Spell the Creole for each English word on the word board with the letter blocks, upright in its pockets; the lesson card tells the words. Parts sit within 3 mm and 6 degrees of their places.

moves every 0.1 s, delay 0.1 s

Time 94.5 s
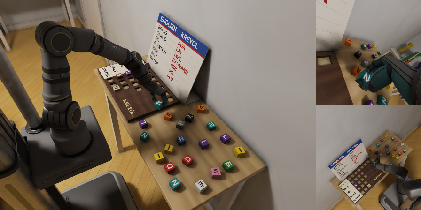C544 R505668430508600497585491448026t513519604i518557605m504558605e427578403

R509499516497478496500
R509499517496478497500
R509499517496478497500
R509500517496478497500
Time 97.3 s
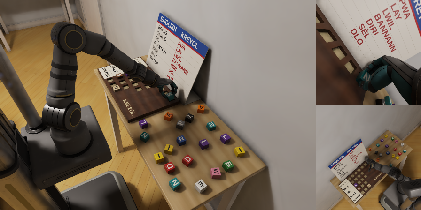C544 R516678453527596491586480547026t514519604i518557605m504558605e433584414

R505505498504500514500
R506506498506500517500e500510519
R505503499505499513500e500508515
R503500499503500507500e502504506
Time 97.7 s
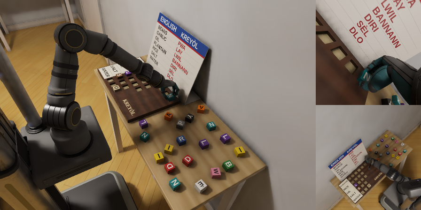C544 R518680452510599496588493547026t513520604i518558605m504558605e433586419

hold
hold
hold
R502501499501500504500t501508499i499494499m500497499
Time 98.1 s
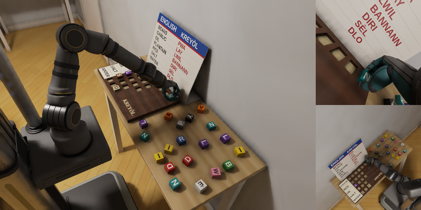C544 R518679452508600497588494546026t514520604i518558605m504558605e433587420

R503503498502500508500t500503500i500498500m500499500
R503503498502500508500t500499500i500501500m500501500
R502502499i500501500m500502500
Rt500499500i500502500m500502500
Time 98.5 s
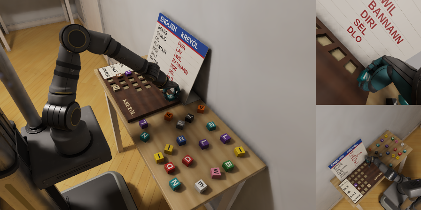C544 R518680452500600499589500546029t513518604i518558606m504559605e434588422

Rt500498500i500503500m500503500
R500500499t500497500i500504500m500503500
R500499499i500505500
R500495499t500499500
R501489499i500504500m500501500
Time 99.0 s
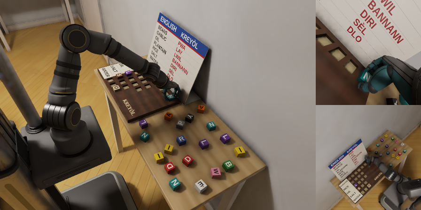C544 R518680452500600499589500546035t513515604i518563605m504563605e434588421

R503482496i500501500m500501500
R508477491500501500500
R517479480500502500500
R527484470500503500500t499500500
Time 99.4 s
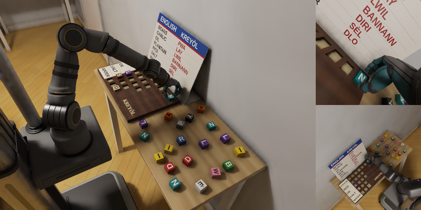C544 R520674450500600499589500546036t513515604i518564605m504564605e432587420

R535490460500504500500
R539494456500504500500
R541497453500505500500e530507492
R541498453500505500500
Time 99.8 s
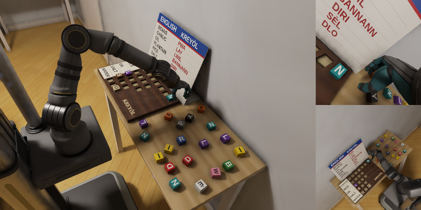C544 R532670436500600499591501542036t513515604i518564605m504564605e441589418

R541499452500505500500
R541499453500504499500
R541500453500505499500
R541500453500505499500
